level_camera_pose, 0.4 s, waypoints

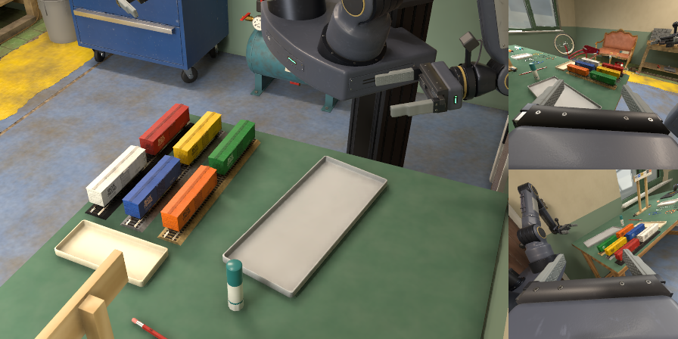R -242 548 1360, 57 9 -82, -80 29 -52, 110. L 248 583 971, -99 14 -7, -7 4 100, 110. Camera 767, -1 62 79, 100 1 0
R440637590557509418420529448110 L562646493401514493493504600110

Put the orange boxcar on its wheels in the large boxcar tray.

L530651474414548485478490597110
